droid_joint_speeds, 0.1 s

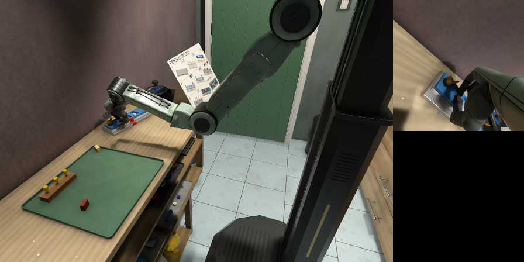R joints -5 29 81 -33 -77 14, 752 -55 39, -6 -38 -92, 95 -30 7, 6, tips 22 37 128, 25 70 131, 8 54 76, -14 52 67. Torso joints 612. Base. Camera 65 713 585, 32 -78 -54, -93 -37 -2

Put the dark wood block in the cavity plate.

[0.00, 0.00, 0.00, 0.00, 0.00, 0.00, 0.89, -0.008, 0.032, -0.010, 0.000, -0.031, -0.003, 0.000, 0.000, 0.000, 0.000, 0.000, 0.010, 0.000, 0.000, 0.000, 0.00]
